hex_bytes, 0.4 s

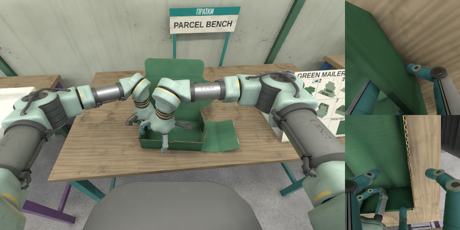R -54 514 345, -18 98 5, -67 -9 -73, 107, tips 0 -58 147, 51 29 147, -58 35 145. L -117 575 446, 4 100 0, -100 4 8, 4, tips 0 18 144, 4 -3 144, -7 -3 144. Base. Head 0 48. Camera 591, 0 74 67, 100 0 0

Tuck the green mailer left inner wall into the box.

7FB8018028008008005D08008008008008008008307CF7EB7F37FF7E3800800800FEF800800800800800800800800800800800800800800
